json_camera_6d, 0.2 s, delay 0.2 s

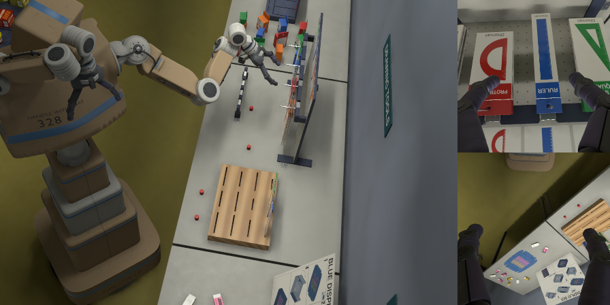R -387 -133 1518, -2 64 77, 84 -41 36, 126, tips 0 -74 146, 0 74 147. L 186 -312 2065, 66 51 55, 16 -81 57, 90, tips 0 54 146, 0 -53 146. Base. Camera 1729, 7 -57 -82
{"right": {"position": [-0.387, -0.133, 1.518], "rotation": [-0.549, -0.652, 0.523, 0.836, -0.412, 0.363], "gripper": 0.126, "thumb": [0.000, -0.074, 0.146], "index": [0.000, 0.074, 0.147]}, "left": {"position": [0.186, -0.312, 2.065], "rotation": [-0.737, 0.290, 0.611, 0.155, -0.807, 0.570], "gripper": 0.090, "thumb": [0.000, 0.054, 0.146], "index": [0.000, -0.053, 0.146]}, "base": [0.000, 0.000, 0.000]}

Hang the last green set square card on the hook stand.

{"right": {"position": [-0.387, -0.132, 1.518], "rotation": [-0.549, -0.652, 0.523, 0.836, -0.413, 0.362], "gripper": 0.126, "thumb": [0.000, -0.074, 0.146], "index": [0.000, 0.074, 0.147]}, "left": {"position": [0.167, -0.226, 2.012], "rotation": [-0.741, 0.285, 0.607, 0.158, -0.806, 0.571], "gripper": 0.090, "thumb": [0.000, 0.054, 0.146], "index": [0.000, -0.053, 0.146]}, "base": [0.000, 0.000, 0.000]}
